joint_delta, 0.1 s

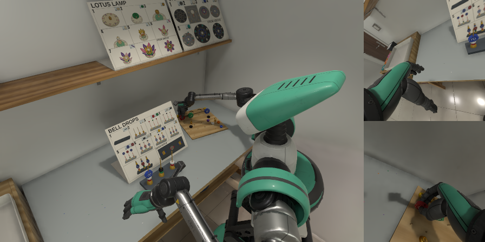R joints 85 69 -89 70 56 -54 62, 587 -576 44, 2 0 -100, 69 -73 1, 8, tips 15 36 124, 23 60 125, 6 58 125, -10 40 59, -22 41 54. L joints 51 98 -26 136 81 -71 45, 415 299 231, -1 0 -100, -100 0 1, 96, tips 15 12 123, 21 -106 124, 4 -106 125, -13 -107 122, -28 -104 102. Torso joints 222. Base. Camera 180 654 883, 26 -78 -56, -95 -31 0

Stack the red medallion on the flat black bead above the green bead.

R516512512517504474487492t500510497i499496498m500494497r500501498l500500499 L500502499500501502500500
